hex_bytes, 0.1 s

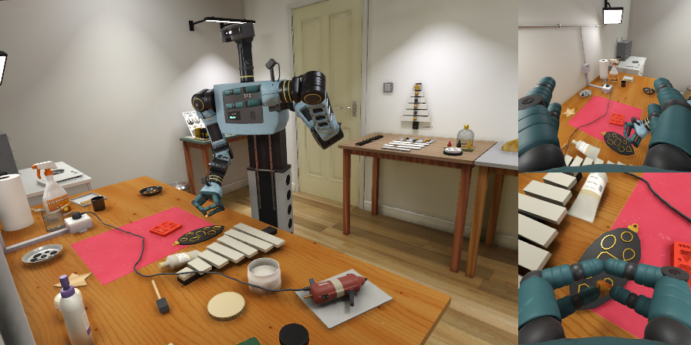R -248 497 1119, -25 67 -70, -94 0 33, 0, tips 19 -8 108, 19 7 108, -19 13 110, -19 -13 110. L -66 56 945, -94 7 33, 34 3 94, 112, tips 19 66 131, 19 -66 131, -19 -66 131, -19 66 131. Base. Camera 568, -2 29 96, 100 7 0

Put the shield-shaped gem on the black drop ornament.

7BF7B282E7E6801826FFF8008008008008008008008008008008008008007FE805800800800000800800800800800800800800800800800800800800800
